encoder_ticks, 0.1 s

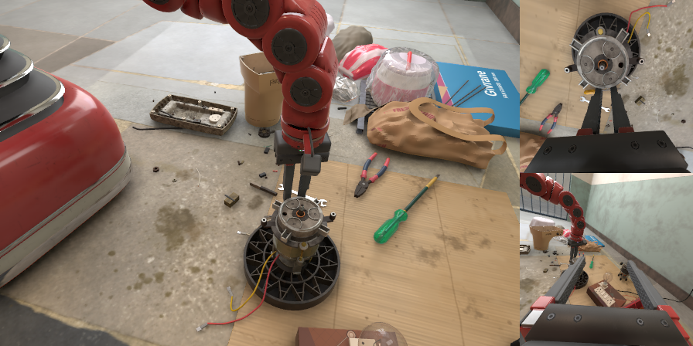R joints 42 24 -5 -3 77 -33 48, 677 -183 389, 32 94 -7, 93 -30 21, 80. L joints -23 20 18 3 18 -26 -68, 643 233 144, 1 0 -100, -81 -59 0, 15. Torso joints 126. Camera 772 -127 572, -35 62 -70, 86 51 2
2522,2319,1995,2019,2926,1674,2590,80,1791,2276,2257,2081,2252,1756,1274,15,126

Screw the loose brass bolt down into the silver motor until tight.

2522,2319,1995,2019,2926,1674,2591,80,1776,2313,2265,2026,2204,1795,1505,15,126
